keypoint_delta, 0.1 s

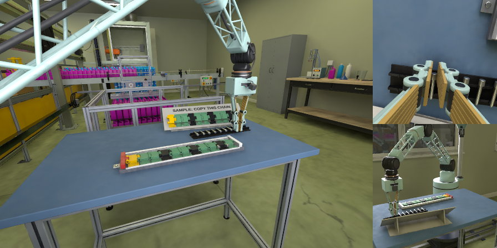R 250 287 828, 0 100 0, -95 0 -32, 9. Camera 324, -1 31 95, 100 3 0

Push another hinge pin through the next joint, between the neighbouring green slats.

R500492500492500497508500503
